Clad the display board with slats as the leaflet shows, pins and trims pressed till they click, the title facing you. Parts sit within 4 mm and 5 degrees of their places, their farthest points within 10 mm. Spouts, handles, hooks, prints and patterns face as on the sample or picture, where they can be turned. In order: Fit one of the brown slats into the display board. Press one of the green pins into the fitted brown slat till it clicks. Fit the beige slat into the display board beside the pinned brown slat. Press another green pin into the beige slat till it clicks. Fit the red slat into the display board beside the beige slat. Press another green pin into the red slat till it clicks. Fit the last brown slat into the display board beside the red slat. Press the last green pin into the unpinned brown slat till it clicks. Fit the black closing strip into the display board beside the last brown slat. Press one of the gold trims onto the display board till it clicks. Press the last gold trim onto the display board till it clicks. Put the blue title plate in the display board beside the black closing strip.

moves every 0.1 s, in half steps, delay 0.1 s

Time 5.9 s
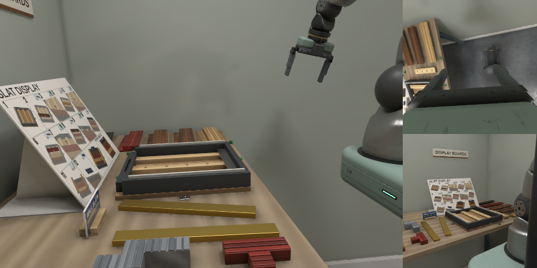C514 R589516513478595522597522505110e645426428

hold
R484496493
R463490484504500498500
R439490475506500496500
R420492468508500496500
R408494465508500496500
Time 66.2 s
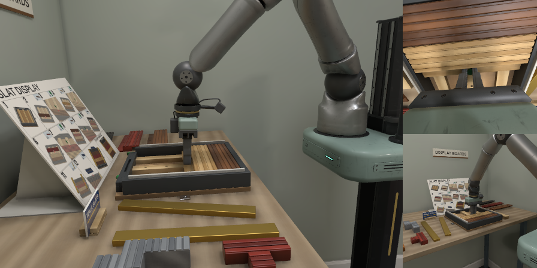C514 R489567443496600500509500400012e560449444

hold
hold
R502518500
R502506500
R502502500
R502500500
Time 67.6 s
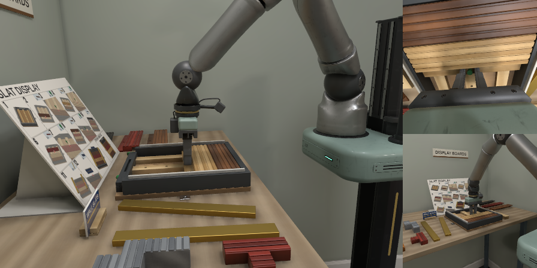C514 R489566443496600501510502400022e560449444

R498488500498500496500
R498476500498498492479
R498482502
R500494500500500498500
R500500500
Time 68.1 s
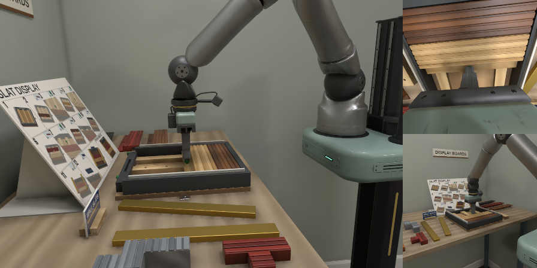C514 R489563443500600501510501401000e560448445

hold
R500508500
R500514500
R500518500
R500524500
R500530500
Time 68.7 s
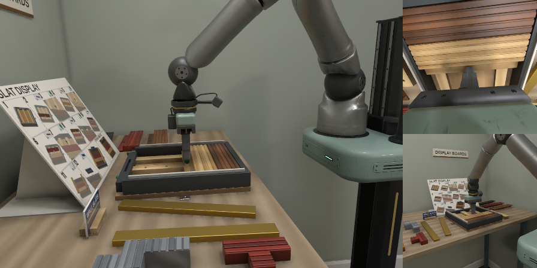C514 R489564443500600500510500401000e559449445

R500530500
R500532500
hold
hold
R500508502
R496486506502496498500
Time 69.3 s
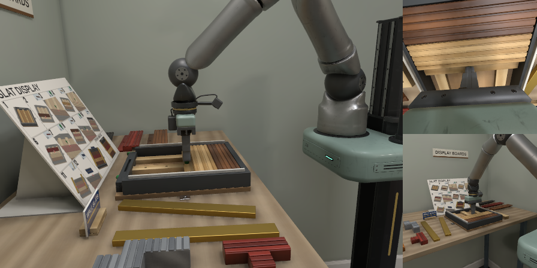C514 R489565443500600500510500401000e559449445

R489466517504488496500
R480454531508480494500
R470464546510472493500
R461474560511468491510
R458484566513468491500e465522510
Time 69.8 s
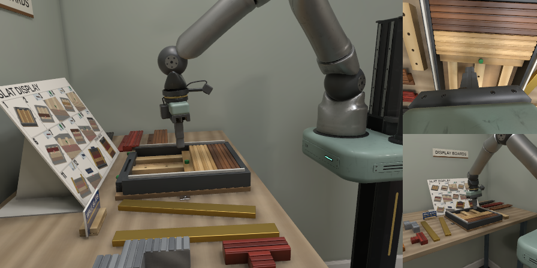C514 R484556452505600507528506404003e558448448

R458492566513468491510
R457494564513468491500
R454496570513468491510
R456498568513468491500
R458498566513468491510
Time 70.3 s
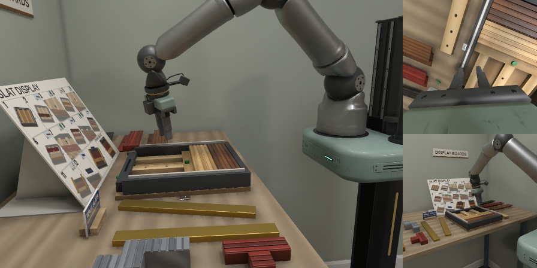C514 R472554470510597521557512419030e548455452

R458498566513468491500
R456500568513468491510
R456500568513468491500
R456500566513468491510
R456502566512468493500
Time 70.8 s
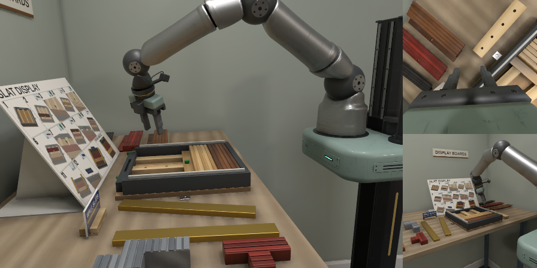C514 R460553489510593536580514442060e538463459

R456502568512468493510e473534517
R456502568513468491500
R456504566513468491504
R456506568513468491500
R458506566513468491500
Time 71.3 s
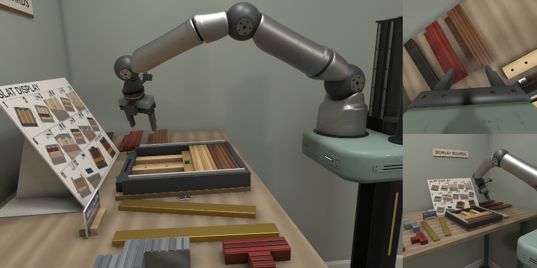C514 R448554507505587548595511470074e530473465

R456510566512468493500
R458512566512468493500
R461520560513468491500
R465526554510470493500
R474528539508476494500
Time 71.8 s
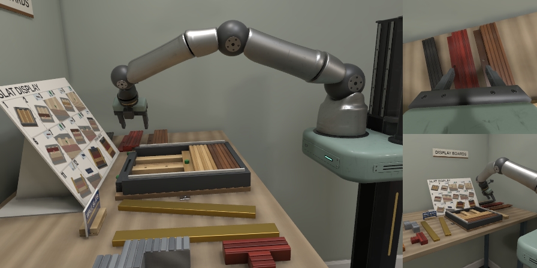C514 R436558525497581558600503502074e524483474

R487522523506484496500
R494514508504492498500
R498506504502496500500
R498502502
hold
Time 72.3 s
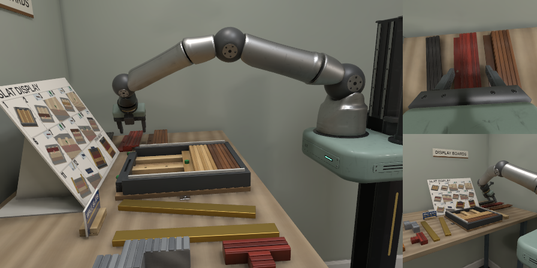C514 R433562530492579561599500513074e522488476

hold
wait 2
R500522498
R500542498500502498500
R500542498
R500530500
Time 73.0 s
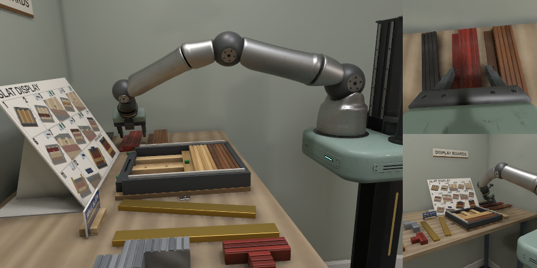C514 R433568529493579561599499512074e521490476

R500516500
hold
hold
R502500500500500500460
R500500500500500500460
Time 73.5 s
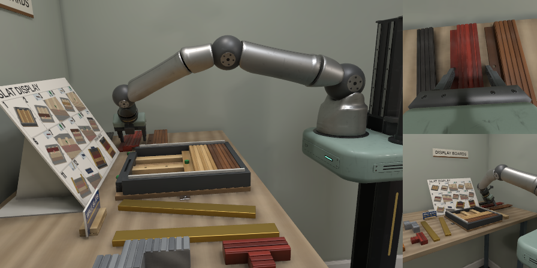C514 R433571529493579561599500512074e520493476

R500498500500500500460
R500498500500500500490
R500498500500500500490
R500500500500500500490
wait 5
R500470498
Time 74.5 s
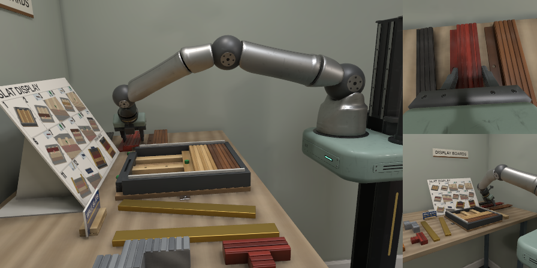C514 R433571529493579561599500512055e520493476

R502440494
R507414486
R513404477
R522404459
R531414444e536434456
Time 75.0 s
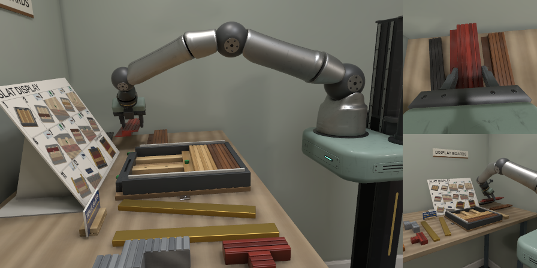C514 R435554527493579561599500512055e524482475

R538432428500502500500
R544446418
R549460412
R551472409
R551482407
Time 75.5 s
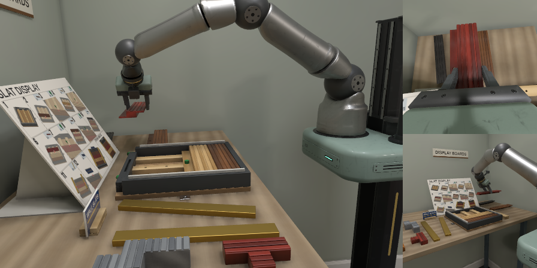C514 R446537506493579561599500511055e536465461

R551486407
R553492405
R553496405
R551500405e541486452
R551504405500502500500
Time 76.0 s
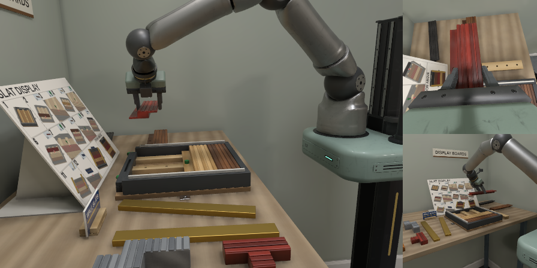C514 R460533480493579561599500511055e549455449

R553512403
R553516407
R551524409
R547536412
R540556426
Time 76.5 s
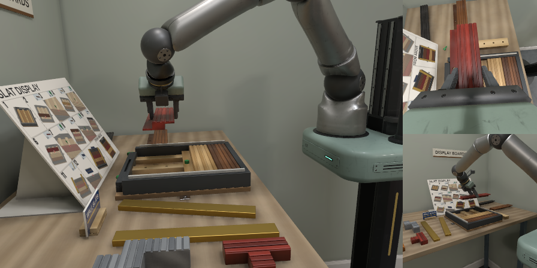C514 R475537454493579561599500510055e559454437

R531568444
R520562465
R509546482
R502528494500502500500
R500514498
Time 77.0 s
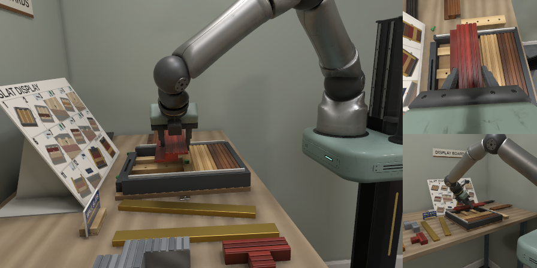C514 R482553440494579561599500510055e560460429

hold
hold
hold
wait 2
R498508500
R498520500500498500500
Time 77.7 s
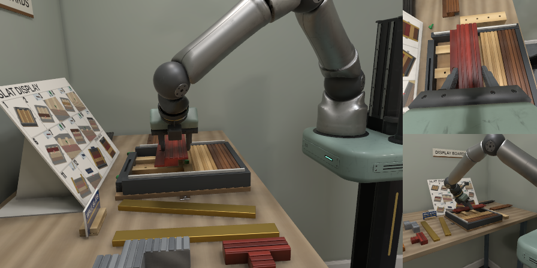C514 R482554440494579561600500509055e559461429

R498528500
R500532500e493520488
R500534500e493522486
R500532500500500500510
R500520500500500500506
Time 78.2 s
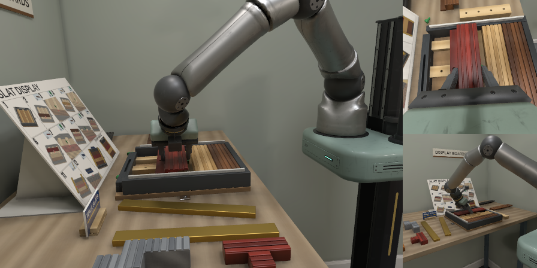C514 R482562440494579561599500510055e557465427

R500506500
hold
hold
hold
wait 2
R500494506501500490500
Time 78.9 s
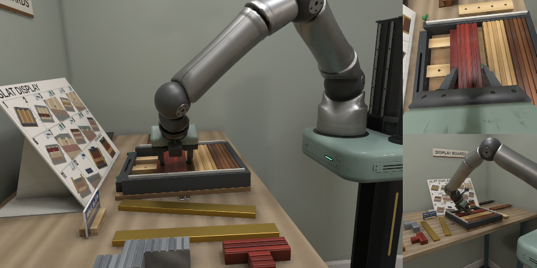C514 R482565440494579561599500510061e557467426

R497488510503500480500
R497486514503500476500
R499488512501500480500
R505492514501500488500
R511498513
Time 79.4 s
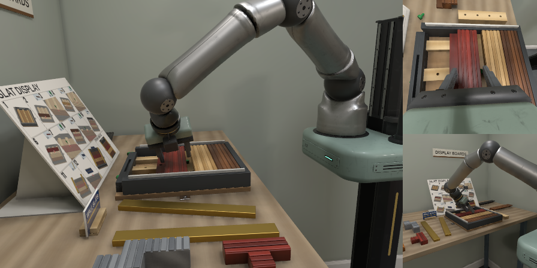C514 R482562443507578562598483510061e552469430

R518498507
R520500505
R514500503
hold
R498498500
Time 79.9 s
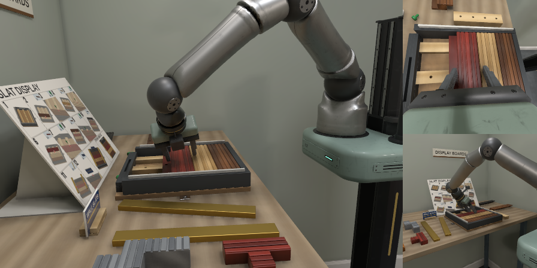C514 R486562445507578563598483510061e553466430

R494498500
R494500500
hold
hold
hold
R498484502500504502500
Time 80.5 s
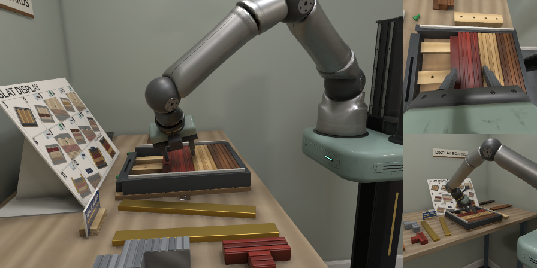C514 R485561445507578563598482510061e553466430

R496472504500510506500
R492476508497518514500
R487488511497524520500
R485492515497528522500
R483494515497530522500
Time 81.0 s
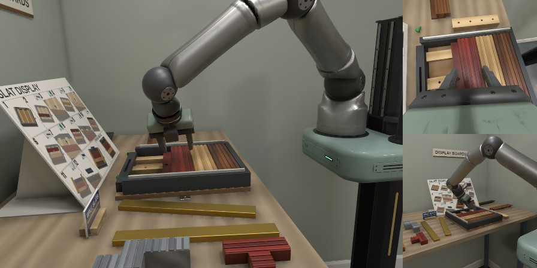C514 R483557446508579560600492498061e553464432

R483496515497530524500
R483498515497530522500
R483498515495530522500
R481498517495530522497e498502500
R485498515497530520500
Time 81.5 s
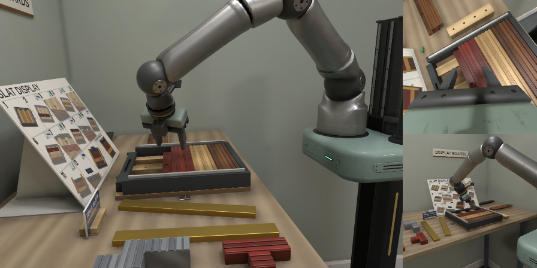C514 R478556451507583555594513469061e552464433

R483498515497532520497
R483500517495532520500
R483500517495530520500
R483500515497530520500
R483498515497532518495
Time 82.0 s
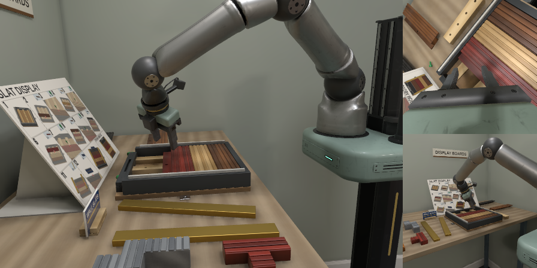C514 R473555455506587550577527442055e551465434

R483500515495532518500
R483500517495532518500
R483500517495532518500
R483500515495532518495
R483500515497534516500
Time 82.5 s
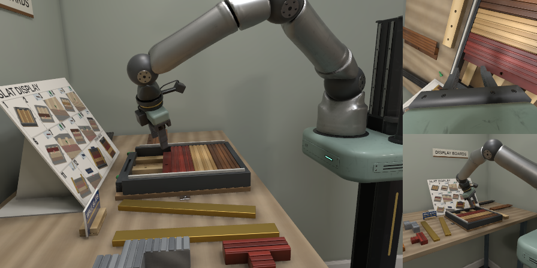C514 R469555460506590544550536421050e548466436

R483500515495534516500
R483500515495532516500
R483498517495534516495
R483500517495534516500
R483500515495534514500
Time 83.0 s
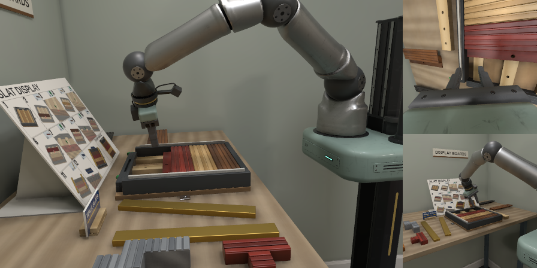C514 R464555464505592539515537409040e545468438

R483500515495534514500e490512503
R483502517495534514495
R483502515495534514500
R483500517495534514500
R483502515495534512500
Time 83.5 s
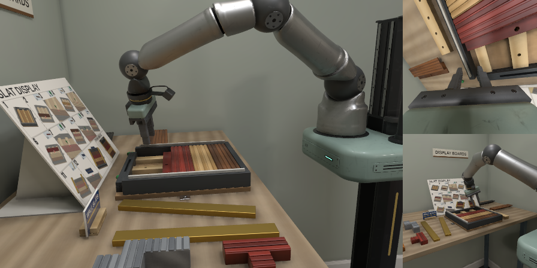C514 R459555468505594533480533408035e542471440

R485502515495532510500
R489500509498520508500
R498498502498506504497
R500500500500500500500
hold
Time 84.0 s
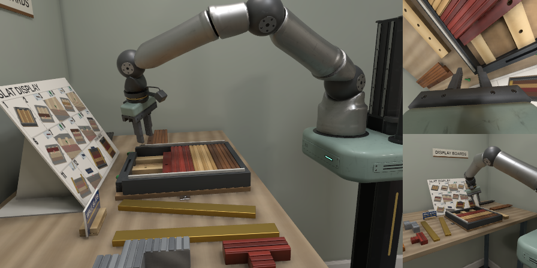C514 R456555471504596529457527414034e540472442

R500500500
hold
hold
hold
R494500508498514504497
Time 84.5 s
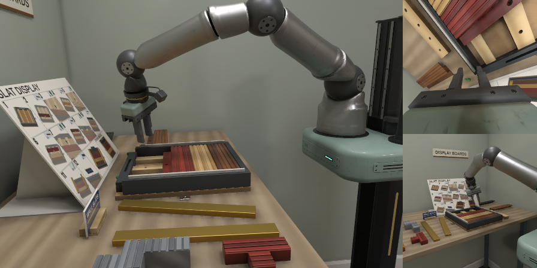C514 R456555471504596529457528414032e539472442

R485502513495530510496
R481502517493536512500
R483502515493536510497
R483502517495536510500
R483502515495536510500
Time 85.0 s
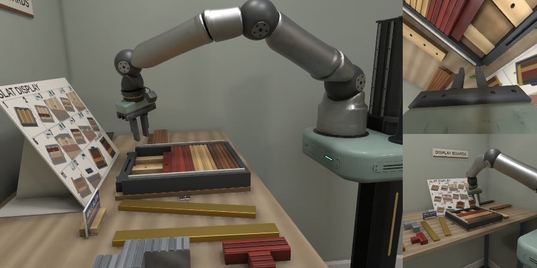C514 R452556475504597524433520429025e536474446

R483502515493536510500
R483504517494536508496
R483504515494536508500
R483504515496536508500e487518511
R483504515496536508500e487518511
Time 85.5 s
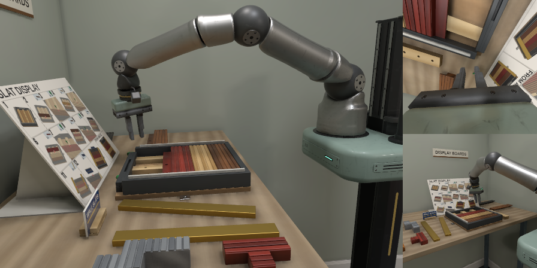C514 R448556479503598517411510456021e532478450

R483504515494536506500e485518517
R483504517494536506500
R483506515494534506500
R485508515494536506500
R485508515494536506500
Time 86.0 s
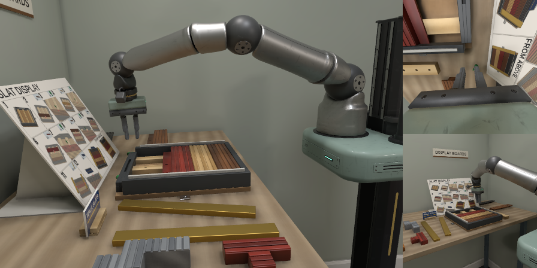C514 R443558484502599511401503489021e528483455

R485510515494536506500
R485512513494536504500
R487512511494536504500
R489516509494536504500
R492518508494536502500
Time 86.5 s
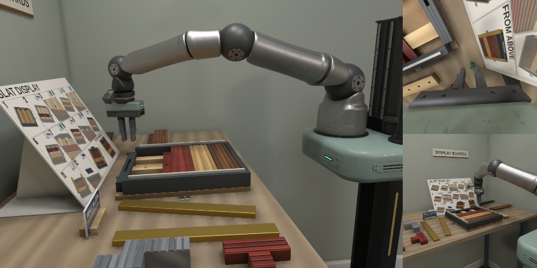C514 R439561487501600505403500524021e525487460

R492518506494534502500
R494514504496526502500
R498510504496518502500
R500508502498510500500
R500502500500504500500
